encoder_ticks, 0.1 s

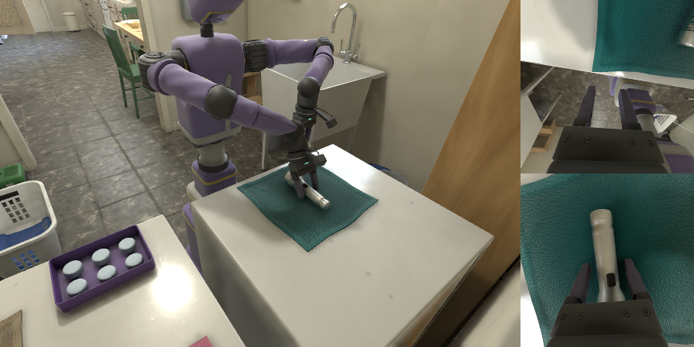R joints 91 -12 -121 67 -114 59 -85, 424 99 26, 49 0 -87, 0 -100 0, 50. L joints 108 73 -119 133 82 -76 63, 263 214 84, 0 0 -100, 6 -100 0, 34. Torso joints 381. Camera 871 -407 570, -65 48 -59, 58 81 2
3085,1906,671,2810,749,2717,1083,50,3273,2878,697,3563,2979,1185,2769,34,381

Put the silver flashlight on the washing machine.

3085,1906,671,2809,750,2718,1081,10,3273,2878,697,3563,2979,1185,2769,34,381
